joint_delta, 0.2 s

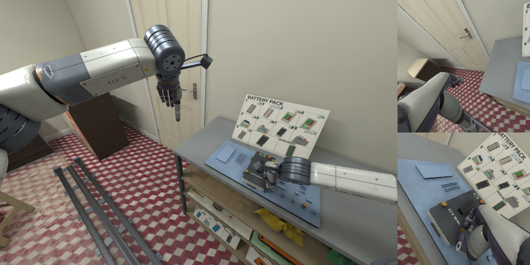R joints 77 90 -97 134 39 -68 84, 411 -392 41, -3 0 -100, 89 -45 -3, 8, tips 17 31 106, 18 63 108, 7 43 72, -10 41 63, -22 40 57. L joints 111 11 -83 82 -106 91 -110, 588 -40 341, 0 0 -100, -100 0 0, 96, tips 15 12 123, 21 -106 124, 4 -106 125, -13 -107 122, -28 -104 102. Torso joints 682. Base. Camera 135 -20 560, 79 -18 -58, -23 -97 0

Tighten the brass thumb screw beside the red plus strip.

R491565511462610714175501t500500500i500500500m499500502r500500502l501499502 L502499501496501501497500 T498
